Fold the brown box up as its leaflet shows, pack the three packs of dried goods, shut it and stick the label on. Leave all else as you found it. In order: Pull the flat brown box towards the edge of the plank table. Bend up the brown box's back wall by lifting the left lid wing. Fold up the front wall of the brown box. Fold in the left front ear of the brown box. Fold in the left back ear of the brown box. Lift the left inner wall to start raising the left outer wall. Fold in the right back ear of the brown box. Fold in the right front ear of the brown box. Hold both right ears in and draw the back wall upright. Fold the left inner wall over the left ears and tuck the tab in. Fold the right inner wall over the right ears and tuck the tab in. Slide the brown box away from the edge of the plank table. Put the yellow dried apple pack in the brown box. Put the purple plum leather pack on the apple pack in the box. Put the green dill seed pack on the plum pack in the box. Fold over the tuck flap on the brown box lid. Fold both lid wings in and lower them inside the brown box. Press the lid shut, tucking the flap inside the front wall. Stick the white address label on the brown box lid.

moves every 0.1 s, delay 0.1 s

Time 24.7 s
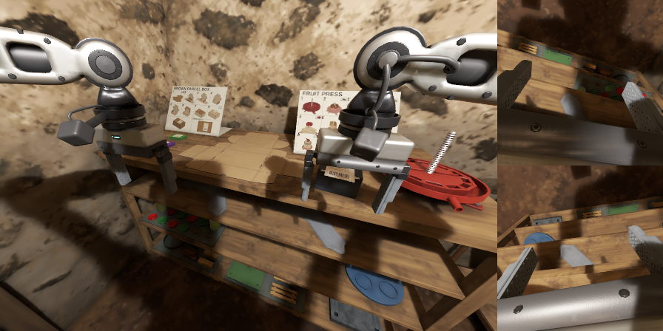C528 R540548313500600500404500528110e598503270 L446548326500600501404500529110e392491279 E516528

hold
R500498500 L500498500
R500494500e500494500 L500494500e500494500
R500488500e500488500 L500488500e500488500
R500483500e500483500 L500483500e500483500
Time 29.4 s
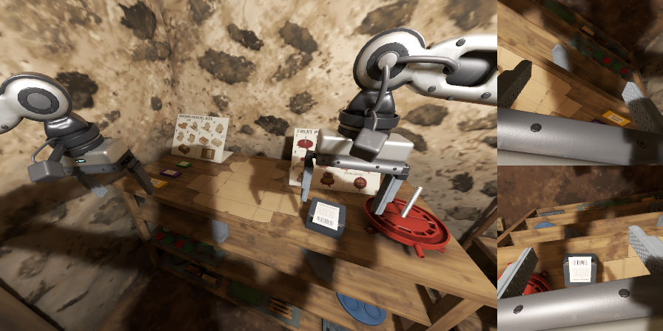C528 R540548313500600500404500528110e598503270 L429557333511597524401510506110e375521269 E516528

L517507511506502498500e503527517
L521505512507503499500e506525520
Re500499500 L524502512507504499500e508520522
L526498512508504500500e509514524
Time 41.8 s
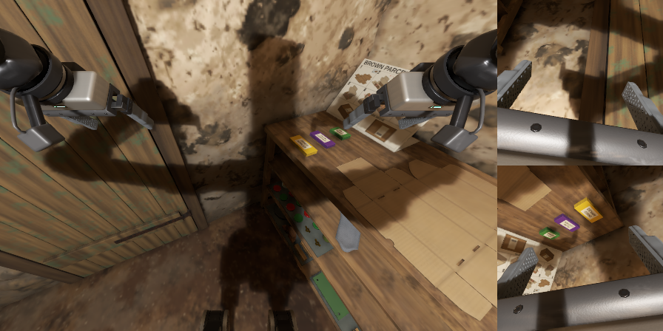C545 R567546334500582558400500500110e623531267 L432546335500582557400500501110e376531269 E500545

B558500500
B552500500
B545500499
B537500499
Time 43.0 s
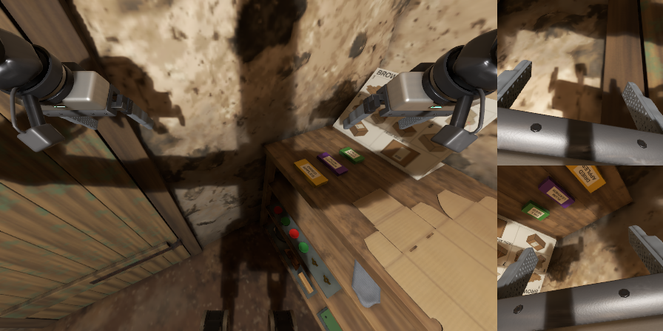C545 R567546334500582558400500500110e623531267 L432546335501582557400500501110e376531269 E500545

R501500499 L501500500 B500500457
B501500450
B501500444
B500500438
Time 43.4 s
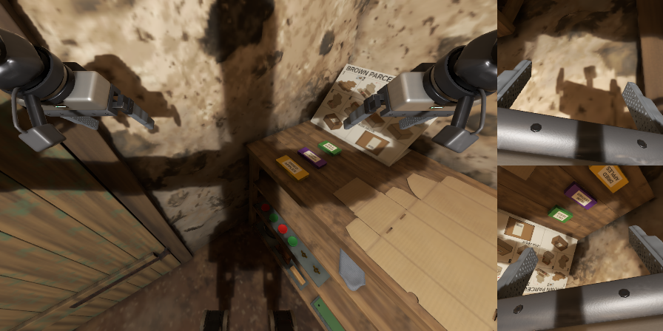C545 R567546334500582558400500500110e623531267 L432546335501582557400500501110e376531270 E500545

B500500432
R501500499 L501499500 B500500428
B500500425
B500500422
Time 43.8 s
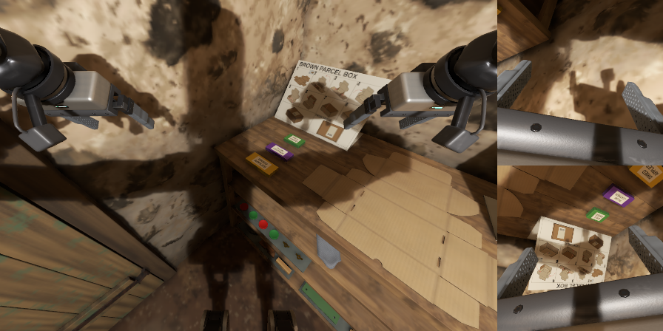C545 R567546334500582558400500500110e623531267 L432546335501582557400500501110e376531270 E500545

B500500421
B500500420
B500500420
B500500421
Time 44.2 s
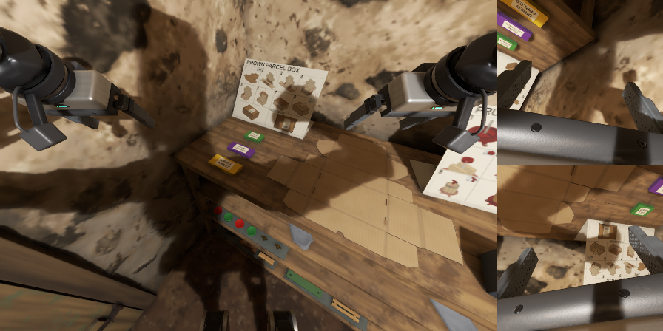C545 R567546334500582558400500500110e623531267 L432546335500582557400500501110e376531270 E500545

B500500424
B500500427
B500500431
B500500436
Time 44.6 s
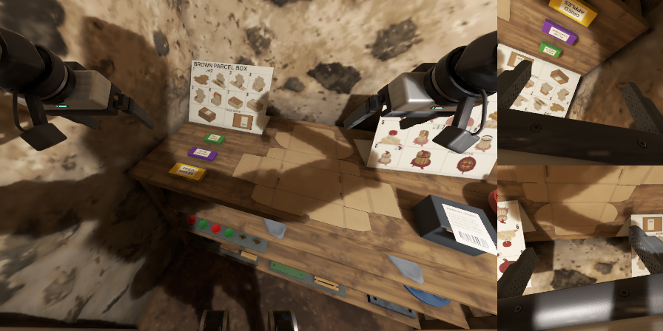C545 R567546334500582558400500500110e623531267 L432546335500582557400500501110e376531270 E500545

B500500442
B500500449
B500500456
L499500500 B500500463
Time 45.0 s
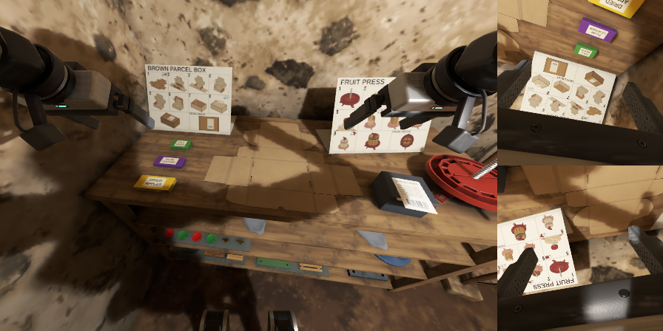C545 R567546334500582558400500500110e623531267 L432546335500582557400500501110e376531270 E500545

R499500501 B500500470
L499500499 B500500479
B500500488
R499499500
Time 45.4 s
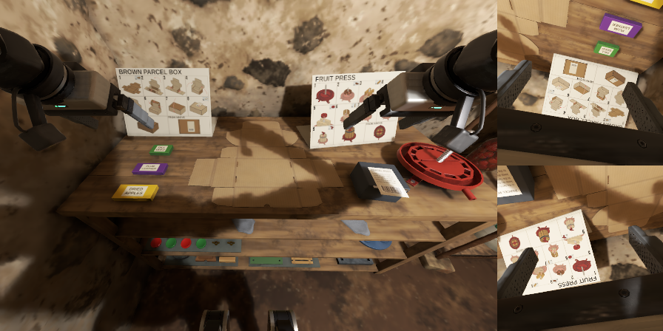C545 R567546334500582558400500500110e623531267 L432546335500582557400500501110e376531269 E500545

hold
hold
hold
R502513515498500500500 L506513515498500500500
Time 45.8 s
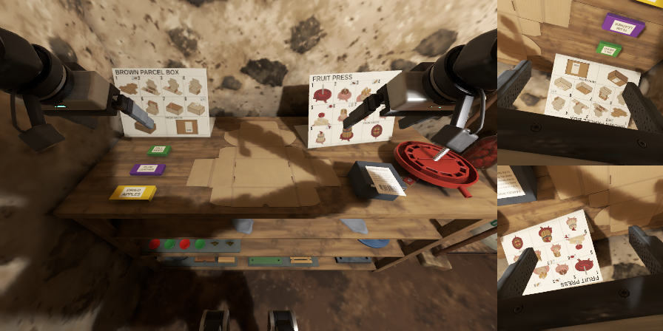C545 R567546334500582558400500500110e623531267 L432546335500582557400500501110e376531269 E500545

R503525529497500500500 L512525530497500500500
R504531535496500500500 L514531536497500500500
R504530534497500500500 L513530534497500500500
R504529533497500500500 L513529534497500500500
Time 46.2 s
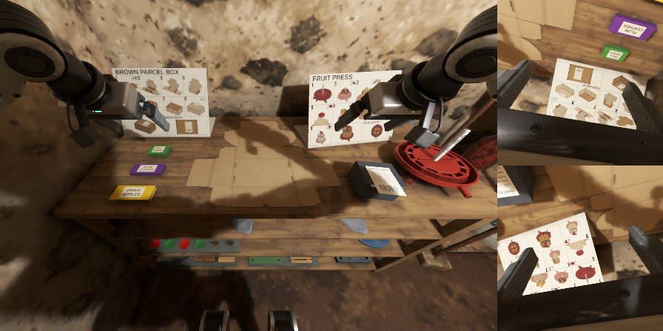C545 R568555344500584554400500500110e620534271 L436555345500584554400500501110e380535277 E500545

R504530534497500500500 L514529535497500500500
R504529534497500500500 L514529535497500500500
R504529533497501500500 L513529534497500500500
R504529534497501500500 L513529534497500500500
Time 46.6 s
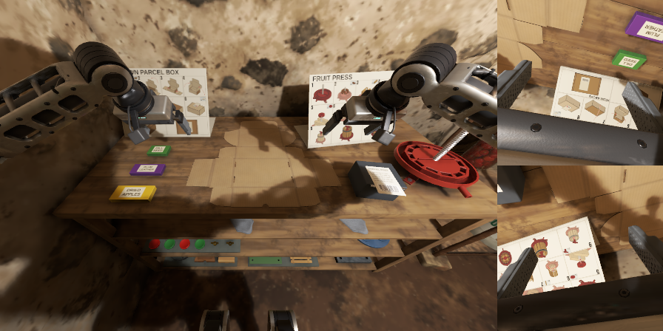C545 R570568359500587550400500500110e615540279 L442568360500587549400500501110e390541288 E500545

R504529534496500500500 L514529534497501500500
R504529534497500500500 L514529535497501500500e528504521
R504529534497500500500 L513529535497500500500
R504529534497500500500e475504522 L513528535497500500500
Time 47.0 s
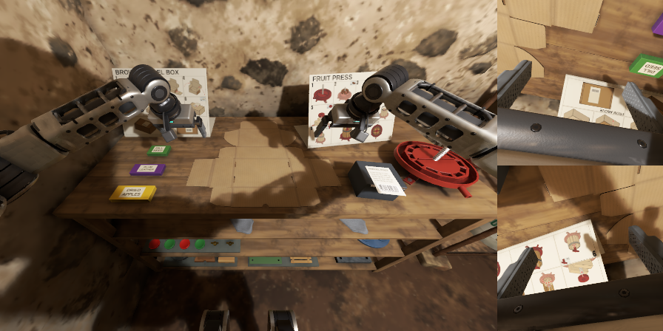C545 R572581374500590544400500501110e607544288 L448581375500590544400500502110e402545297 E500545

R503526531497500500500 L513526532497500500500
R502515519 L508515520
hold
R500499500
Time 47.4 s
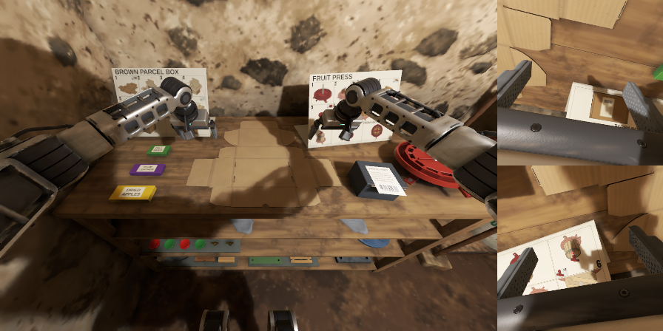C545 R573592386500592540400500501110e597545296 L453592388500592540400500502110e415547304 E500545

L500499500
hold
hold
R500521504500500500460 L500522503500500500460
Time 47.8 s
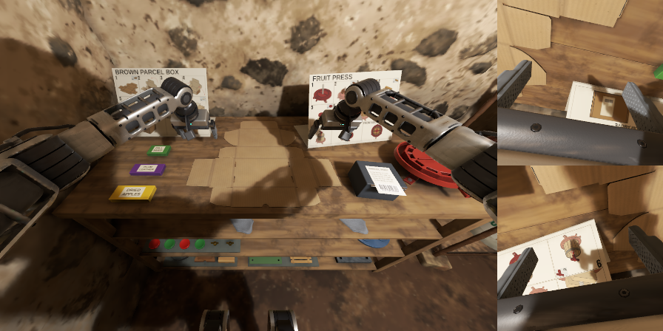C545 R573592386500591541400500501110e597546296 L453591388500591541400500501110e415547304 E500545

R500543507500500500460 L500544505500500500460
R500551507500500500460 L500551506500500500460
R500543505500500500460 L500543505500500500460
R501530502500500500460 L501530501500499500460
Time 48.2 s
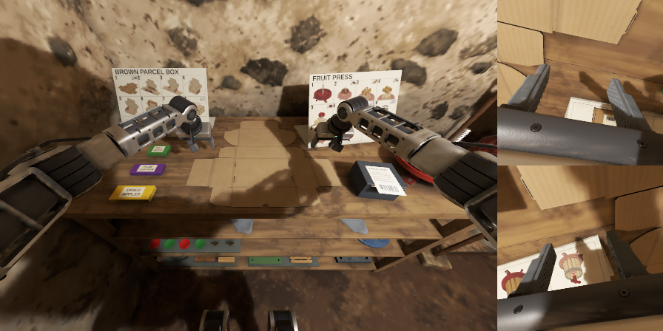C545 R573606389500591540400500501061e593552297 L453606390500591541400500501065e419553304 E500545

R501518500501500500468 L500518499500500500465
R500510499 L499511499
R500508497 L500508498
R498505490499500500500 L498505490
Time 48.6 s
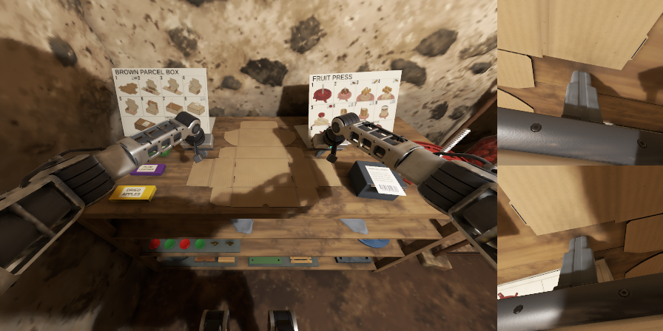C545 R574616389500591541400500501000e590556297 L453616390500591540400500501000e422557304 E500545

R495502481 L494502480499499500500e477502490
R489502472498500500500e519500487 L488502470497499500500e468502485
R484502466496500500500 L483502464496500500500e465502481
R481502464496499500500 L481502463496500500500e466501479
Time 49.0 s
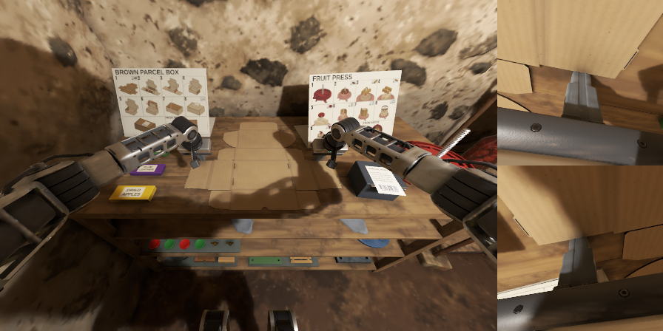C545 R571617382500592540400500501000e595556293 L451617383500592540400500501000e414558300 E500545

R480502464496499500500 L481502463496499500500
R481502465496500500500 L481502463496499500500
R481502465496500500500 L481502463496500500500
R481502464495499500500 L480502463496500500500
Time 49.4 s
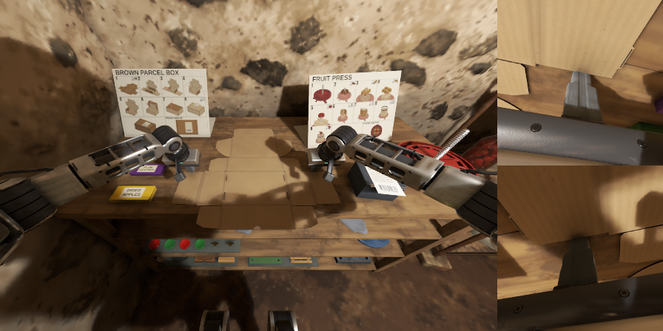C545 R563618367501593536400500501000e602557287 L443618367500593536400500500000e399559290 E500545

R482499466496500501540 L483499467496500500500
R486485476497500501540 L493485486497500497500
R489471486498501500540 L504470508499500493500
R482476482499501500540 L507473517500499489500
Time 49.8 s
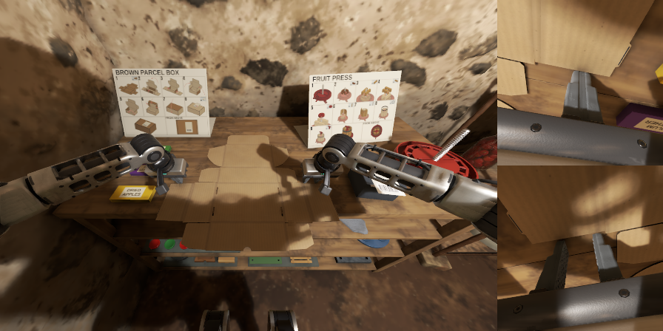C545 R555615353500595531400500500040e605557284 L437615355502595531400502500000e390556282 E500545

R470489471499500500530 L506486515500498484500
R465495465498500500500 L504492513500497482500
R465496464e489505508 L503494512500497482500
R464497464498500500500e487505510 L504495511501497482500e497501496
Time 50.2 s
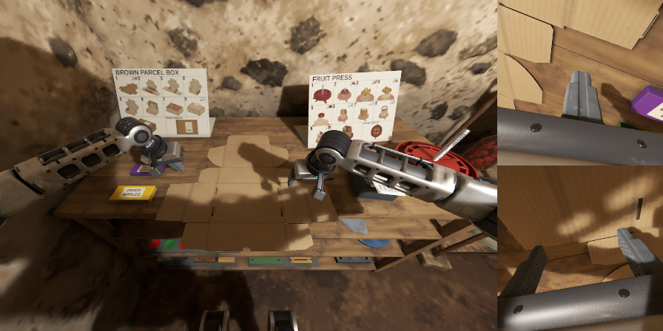C545 R544608341501596529400500501085e604558285 L439607361522592531403524498000e390555282 E500545

R464497465 L503495511501497482500
R464500465 L503495511501498482500
R465504465499500500500 L504496510500498482500
R465506465 L504496510500497482500
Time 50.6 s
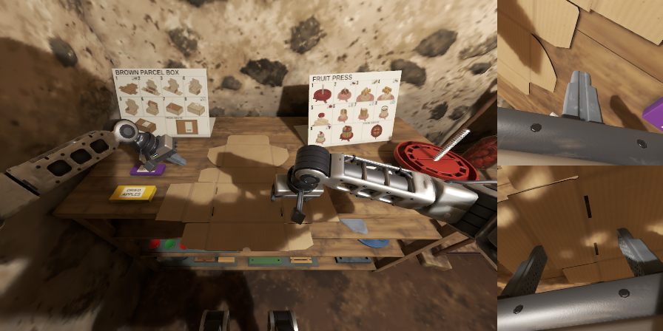C545 R528607325501596528400500501085e596561289 L441605366545583533413550494000e389557281 E500545

R465507465499500500500 L503495510501497482500
R465508465 L504496509501498482500
R467511467499500500500 L505497509501498482500
R478516478 L505498509500497482500
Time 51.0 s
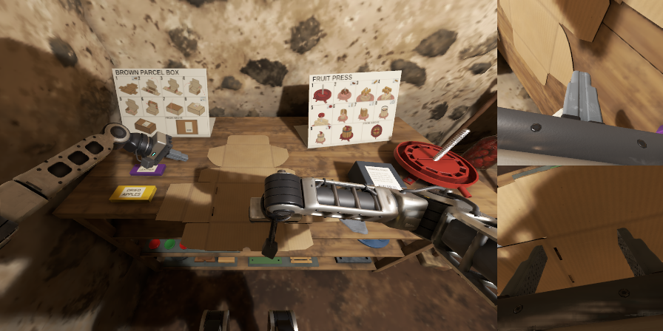C545 R512610310501596527400501501085e583570293 L442603370565567535431572491000e392562280 E500545

R491522491e494508497 L505499508500497482500
R498523499499499501500 L506500507500497482500
R500520502 L506500506501497482500
R500520502 L506500507501497482500
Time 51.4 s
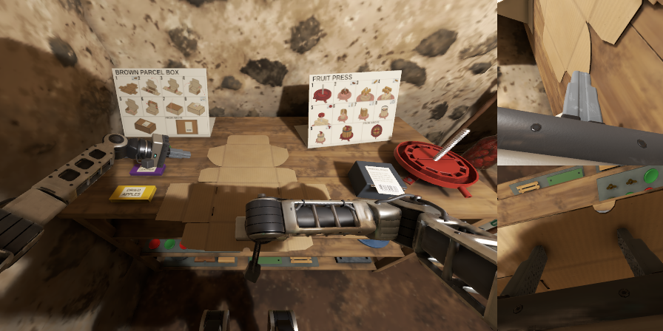C545 R506618304500597526400500501085e578574292 L445602374580547538454588489000e397568281 E500545

R500519502 L505501506500498484500
R501512501 L503500504500499490500
hold
R500500501
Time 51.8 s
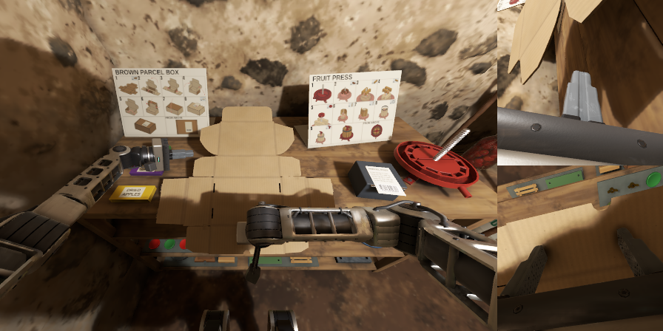C545 R506626304500597526400500501085e578576289 L447602376587528541475596488000e403572283 E500545

hold
L503501500
L516503500500503500500
L530505501500507500500
